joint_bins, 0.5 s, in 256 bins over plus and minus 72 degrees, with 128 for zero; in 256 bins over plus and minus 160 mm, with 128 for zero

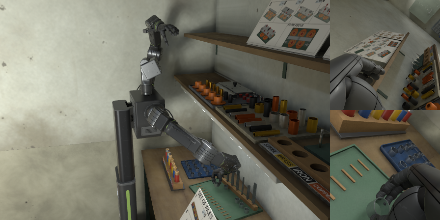R joints 56 52 -91 80 116 -61 -94, 412 -234 860, -9 -2 -100, -30 95 1, 21, tips 13 21 104, 20 54 105, 5 54 105, -9 35 47, -18 34 43. L joints 157 21 -63 81 124 -65 25, 180 -84 1701, 30 -53 -80, -18 79 -59, 81, tips 13 10 103, 18 -89 104, 3 -90 105, -11 -90 102, -24 -88 86. Torso joints 850. Base. Camera -227 -1563 1816, 23 92 -32, 97 -25 -2

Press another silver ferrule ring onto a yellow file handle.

134 113 119 152 117 124 145 18 128 128 128 128 128 128 128 128 128 128 128 128 128 128 128 128 128 128 128 128 128 128 255 128 128 128 128 128 128 128 128 128 128 128 128 128 128 128 128 128 128 128
